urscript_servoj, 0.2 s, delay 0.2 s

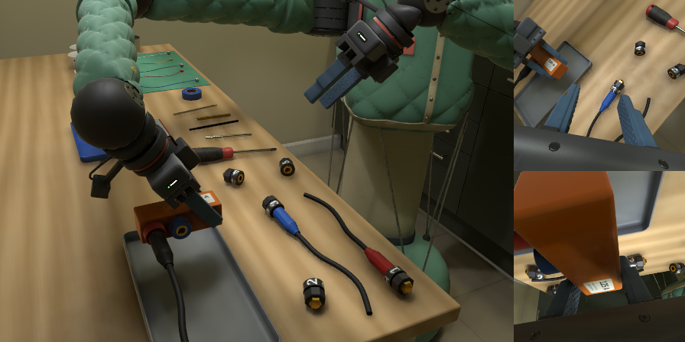R joints 107 51 -114 78 -43 88 -103, 839 -377 90, -31 49 -82, -83 -55 -1, 44. L joints 83 17 -65 104 -93 71 -39, 703 -224 228, 8 -66 -74, -81 39 -43, 48. Torso joints 514. Camera 1427 -209 493, -86 -14 -48, -16 99 1
servoj([1.8651, 0.8925, -1.9898, 1.3663, -0.7523, 1.5329, -1.8010]) # right
rq_move(154) # right
servoj([1.4449, 0.3017, -1.1386, 1.8133, -1.6286, 1.2439, -0.6809]) # left
rq_move(144) # left
set_torso([0.514])

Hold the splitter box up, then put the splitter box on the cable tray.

servoj([1.8607, 0.8804, -1.9918, 1.3433, -0.7458, 1.5263, -1.7814]) # right
rq_move(177) # right
servoj([1.4448, 0.3017, -1.1387, 1.8144, -1.6294, 1.2436, -0.6796]) # left
